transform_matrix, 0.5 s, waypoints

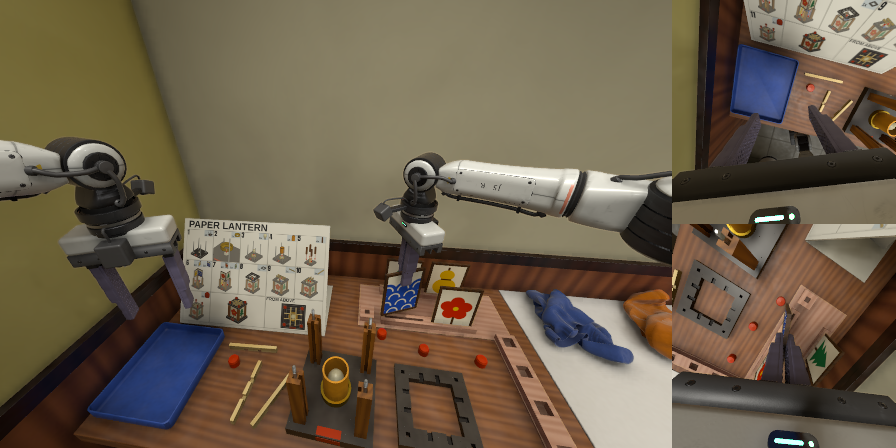R 529 -297 976, 0 0 -100, 100 0 0, 5. L 540 200 1027, 0 0 -100, 0 -100 0, 80. Base. Camera 157 -25 1373, 83 -23 -50, -27 -96 0
right matrix: 0.005 1.000 0.003 0.529 1.000 -0.005 0.000 -0.297 0.000 0.003 -1.000 0.976; gripper: 0.005
left matrix: 1.000 0.001 -0.002 0.540 0.001 -1.000 0.000 0.200 -0.002 0.000 -1.000 1.027; gripper: 0.080
base: 0.000 0.000 0.000

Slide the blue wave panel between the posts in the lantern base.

right matrix: -0.698 0.716 -0.002 0.519 0.716 0.698 -0.002 -0.250 0.000 -0.003 -1.000 1.016
left matrix: 1.000 0.002 0.000 0.540 0.002 -1.000 -0.002 0.200 0.000 0.002 -1.000 1.026
